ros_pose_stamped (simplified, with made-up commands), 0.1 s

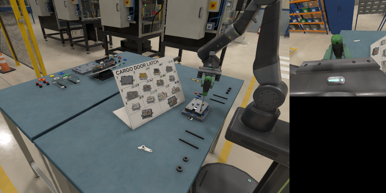R 316 148 207, -26 94 -22, 96 27 0, 31. Base. Camera 141 887 553, 51 -69 -52, -80 -60 2
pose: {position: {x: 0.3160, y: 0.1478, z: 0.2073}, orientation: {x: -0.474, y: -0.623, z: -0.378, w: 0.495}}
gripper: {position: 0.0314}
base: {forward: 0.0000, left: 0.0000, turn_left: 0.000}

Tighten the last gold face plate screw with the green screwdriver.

pose: {position: {x: 0.3158, y: 0.1477, z: 0.2070}, orientation: {x: -0.473, y: -0.624, z: -0.380, w: 0.492}}
gripper: {position: 0.0000}
base: {forward: 0.0001, left: -0.0001, turn_left: 0.000}
